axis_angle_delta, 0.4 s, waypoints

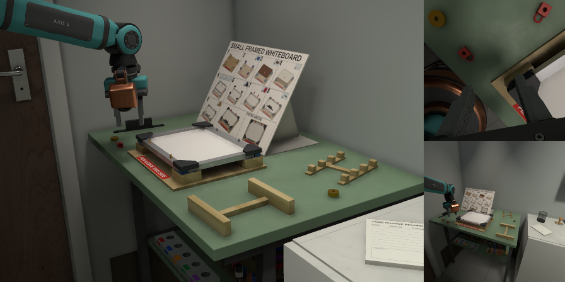R 593 119 884, 0 0 -100, 86 -51 0, 50. Base. Camera 58 -1116 1258, 52 80 -32, 83 -56 -5

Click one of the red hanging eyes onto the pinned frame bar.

position: -1.6 5.1 -3.0; rotation: 0.00 0.00 1.00 22.0
base: 0.0 0.0 0.0
